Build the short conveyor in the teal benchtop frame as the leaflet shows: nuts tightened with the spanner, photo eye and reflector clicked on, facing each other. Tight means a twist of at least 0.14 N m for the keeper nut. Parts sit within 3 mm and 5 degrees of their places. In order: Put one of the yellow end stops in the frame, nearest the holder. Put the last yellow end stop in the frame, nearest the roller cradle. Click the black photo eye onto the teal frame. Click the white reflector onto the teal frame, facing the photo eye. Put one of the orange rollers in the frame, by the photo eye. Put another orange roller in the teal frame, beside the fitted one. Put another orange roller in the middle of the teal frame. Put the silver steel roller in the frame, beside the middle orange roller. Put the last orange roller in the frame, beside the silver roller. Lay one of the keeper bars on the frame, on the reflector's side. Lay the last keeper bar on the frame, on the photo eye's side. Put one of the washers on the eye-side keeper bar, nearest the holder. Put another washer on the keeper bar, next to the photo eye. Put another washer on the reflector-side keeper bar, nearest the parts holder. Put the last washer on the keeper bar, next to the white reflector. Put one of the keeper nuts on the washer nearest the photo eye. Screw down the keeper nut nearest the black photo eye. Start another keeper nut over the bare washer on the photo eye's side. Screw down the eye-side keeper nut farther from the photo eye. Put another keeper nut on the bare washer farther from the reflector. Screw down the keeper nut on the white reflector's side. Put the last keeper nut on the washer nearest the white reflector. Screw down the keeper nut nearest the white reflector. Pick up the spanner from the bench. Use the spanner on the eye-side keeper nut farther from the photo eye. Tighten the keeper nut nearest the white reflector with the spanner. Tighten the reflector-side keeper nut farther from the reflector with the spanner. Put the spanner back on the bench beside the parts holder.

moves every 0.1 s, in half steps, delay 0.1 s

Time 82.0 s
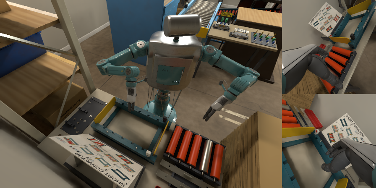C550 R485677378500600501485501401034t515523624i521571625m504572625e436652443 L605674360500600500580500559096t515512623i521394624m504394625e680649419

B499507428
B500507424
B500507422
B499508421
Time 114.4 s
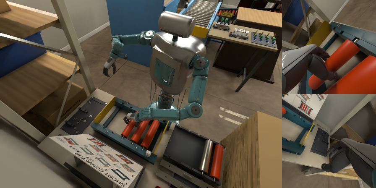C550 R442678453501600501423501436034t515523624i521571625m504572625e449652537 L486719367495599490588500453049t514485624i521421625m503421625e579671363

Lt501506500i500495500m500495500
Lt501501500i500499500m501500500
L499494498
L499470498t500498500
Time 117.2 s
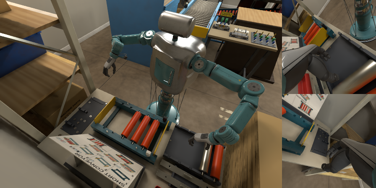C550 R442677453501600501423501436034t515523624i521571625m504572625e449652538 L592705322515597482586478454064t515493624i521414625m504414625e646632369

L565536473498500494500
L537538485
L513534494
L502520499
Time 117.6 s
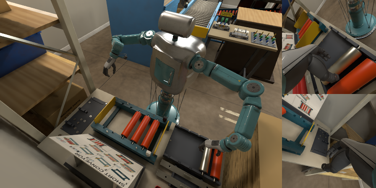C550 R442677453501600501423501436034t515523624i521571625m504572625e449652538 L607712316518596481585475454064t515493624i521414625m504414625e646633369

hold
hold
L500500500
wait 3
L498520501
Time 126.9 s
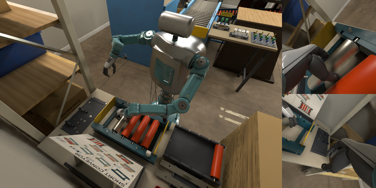C550 R442678453501600501423501436034t515523624i521571625m504572625e449652537 L468720376495600491588500453058t514491624i521417625m504417625e561670371

hold
Lt500499500
L500484500t500499500
L500456500
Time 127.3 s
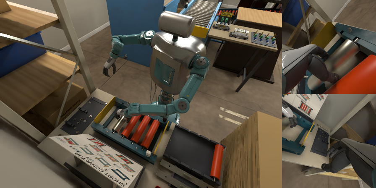C550 R442677453501600501423501436034t515523624i521571625m504572625e449652537 L468720376495600491588500453061t515492624i521416625m504415625e561670371

L509430495t500501500i500498500m500499500
L527414489499500498500
L554426477499500496500
L579454464498500494500
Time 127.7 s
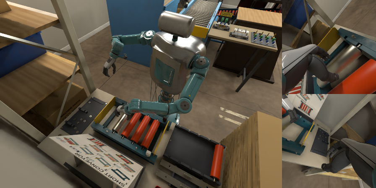C550 R442678453501600501423501436034t515523624i521571625m504572625e449652537 L471707375495599491588500453062t515492624i521414625m504415625e564666367

L599478456497500493500e583484459
L604486454497500490500
L604486454498500491500
L604488454498500491500
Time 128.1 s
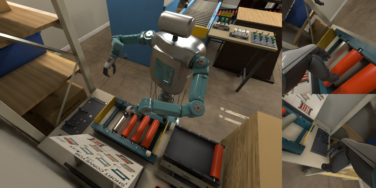C550 R442677453501600501423501436034t515523624i521571625m504572625e449652537 L490700367500599488588495453063t515492624i521414625m504414625e580662359

L606488453498500491500
L606488453497502490500
L604488454495502491500
L603488456497500493500
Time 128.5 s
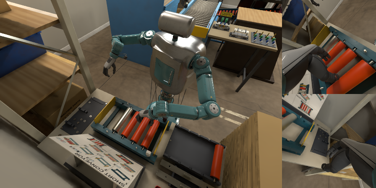C550 R442678453501600501423501436034t515523624i521571625m504572625e449652537 L512697357505599486588488453063t515492624i521414625m504414625e599659355

L604488454498500491500
L604490454498500491500
L603494456498500491500
L603498456495500491500
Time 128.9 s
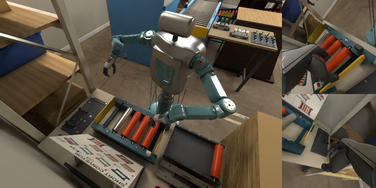C550 R442677453501600501423501436034t515523624i521571625m504572625e449652538 L534694347511598483587483453063t515492624i521414625m504414625e617653356

L604504454495500491500
L604510454497500493500
L603514453497500493500
L602518454497500493500
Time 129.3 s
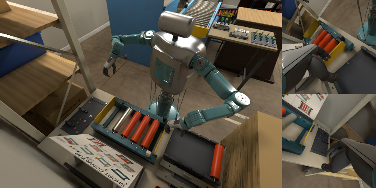C550 R442677453501600501423501436034t515523624i521571625m504572625e449652537 L556695337516597480586477454063t515492624i521414625m504414625e633645361

L603520456497500490500
L603522456495498491500
L603520456497498493500
L602520454497500493500
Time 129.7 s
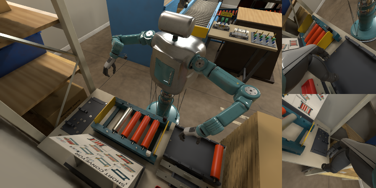C550 R442677453501600501423501436034t515523624i521571625m504572625e449652537 L578699327521595478584470455063t515492624i521414625m504414625e643636366

L602520454495500491500
L603522456495500491500
L601520457497500493500e513492513
L601520457497500493500e508502507
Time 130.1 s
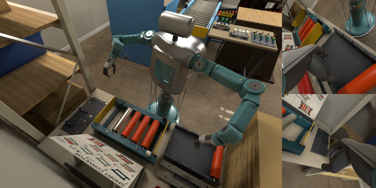C550 R442677453501600501423501436034t515523624i521571625m504572625e449652537 L600703318526593475583465456063t515492624i521414625m504414625e647631370

L588526460497500493500
L570538469497500493500
L545544482
L518540491
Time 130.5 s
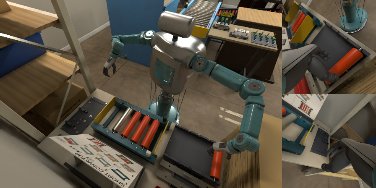C550 R442677453500600501423501436034t515523624i521571625m504572625e449652537 L619709309531591473581460457063t515492624i521414625m504414625e647632370

L505528496
L500514500
hold
hold
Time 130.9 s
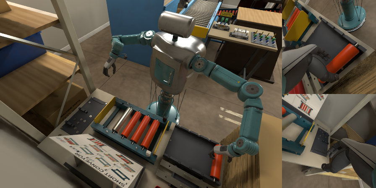C550 R442678453501600501423501436034t515523624i521571625m504572625e449652537 L622715308531591473580459457063t515492624i521414625m504414625e646635369

hold
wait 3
L500518500
L500538500
L500546500
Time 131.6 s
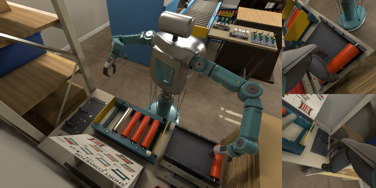C550 R442677453501600501423501436034t515523624i521571625m504572625e449652537 L622716308531591473581459457063t515492624i521414625m504414625e646635368

L500542500t500496500i500503500m500503500
L500536500t500494500i500505500m500505500
L498530501
L500518500t500495500i500505500m500505500
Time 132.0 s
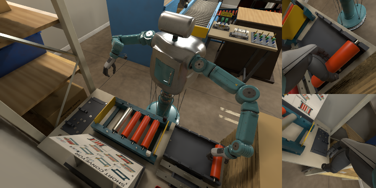C550 R442677453501600501423501436034t515523624i521571625m504572625e449652537 L621725308531591473581459457058t515489624i521416625m504417625e644639367

L500506500497500500500t500496500i500505500m500505500
Lt500496500i500505500m500505500
L500500500500500500500t500496500i500505500m500505500
Lt500499500i500501500m500501500
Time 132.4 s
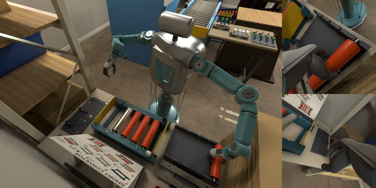C550 R442677453501600501423501436034t515523624i521571625m504572625e449652537 L621727308531591472580459457048t515485624i521422625m504422626e643640367

Lt501484498i500510499m501505499
Lt502469492i500520496m501511497
Lt504458486i499527492m501515495
Lt504460486i499527492m500515495
Lt504459485i499529491m500518495
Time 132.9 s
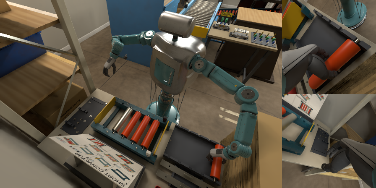C550 R442677453501600501423501436034t515523624i521571625m504572625e449652537 L621727308531591472581459457043t515482624i521424625m504423625e643640367

Lm500517495
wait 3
L493478503
L479456509
L448448521501498504500
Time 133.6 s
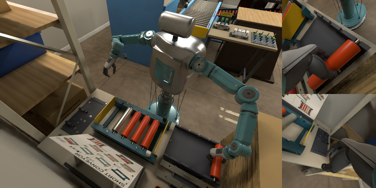C550 R442677453500600501423501436034t515523624i521571625m504572625e449652537 L620725308531591472580459457043t515482624i520424625m504423625e643639367

L424454536502498506500
L409456540503500507500
L406458543503500507500
L406460543505500506500
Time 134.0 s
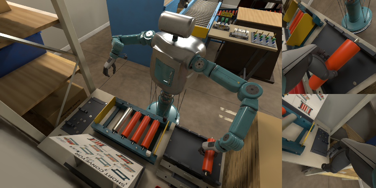C550 R442677453500600501423501436034t515523624i521571625m504572625e449652537 L604716316528592474582463457043t516482624i520424625m504424625e646635368

L406462543505500506500
L404462544503500507500
L404462544503500507500
L406460543503500507500
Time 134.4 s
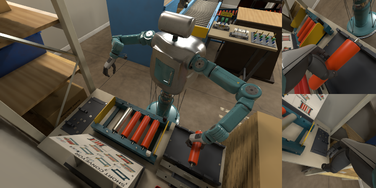C550 R442677453500600501423501436034t515523624i521571625m504572625e449652537 L584708325524594476584468456043t516482624i520424625m504424625e644636367

L405460541503500507500
L405460541502500506500
L406462543504500505500
L406462543505502506500e449526475
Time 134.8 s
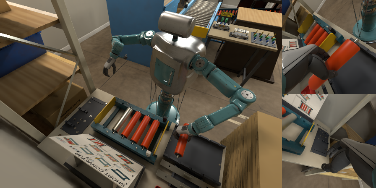C550 R442677453500600501423501436034t515523624i521571625m504572625e449652537 L564701334520596478585472455043t516482624i520424625m504424625e638642363

L404462544503502507500
L404464544503500507500
L404472544503500507500
L403482545503500507500t502458484
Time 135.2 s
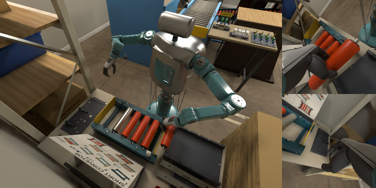C550 R442677453500600501423501436034t515523624i521571625m504572625e449653537 L544694343515597481586478454043t516482624i520424625m504424625e625648358

L401492546502500506500
L400500545502500506500
L400504545503500507500
L401506546503500507500
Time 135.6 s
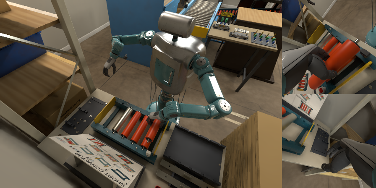C550 R442677453500600501423501436034t515523624i521571625m504572625e449652537 L523693353511598483587482454043t515482624i520424625m504423625e608654355

L403508545503500507500
L401508544503500507500e415512509
L400508545503500507500e416510514
L400506545503500507500e415510519
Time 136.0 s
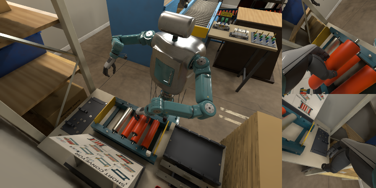C550 R442677453500600501423501436034t515523624i521571625m504572625e449652537 L502695362507599486588487453043t515482624i520424625m504423625e590658356

L401508546503502507500e413510526
L403508545503502507500e415506532
L403508545501500507500e416502537
L401508544501500507500e416500542
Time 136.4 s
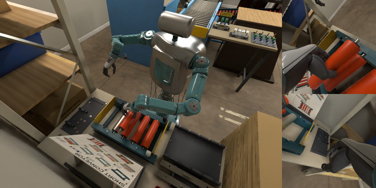C550 R442677453500600501423501436034t515523624i521571625m504572625e449652537 L481698372503599489588492452043t515482624i520424625m504423625e571660361

L401510544503500507500e418498548
L403516542503500507500e422496556
L410528542502500509500e425498560
L431540532501500507500
